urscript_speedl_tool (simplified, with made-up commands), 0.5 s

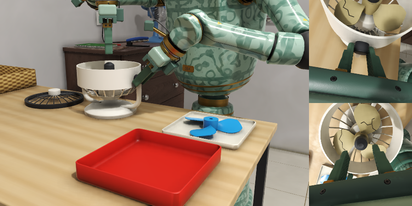R -133 89 907, 0 100 0, -16 0 99, 46. L -39 172 855, -63 70 32, 46 1 89, 25. Base. Camera 1031, 0 27 96, 100 0 0

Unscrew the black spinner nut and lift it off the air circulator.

right: speedl(in_tool([0.002, 0.004, 0.050, 0.00, 0.00, 0.01]), a=5)
right: rq_move(149)
left: speedl(in_tool([0.000, 0.000, 0.000, 0.00, 0.00, 0.00]), a=5)
left: rq_move(220)
set_base([0.000, 0.000, 0.000])
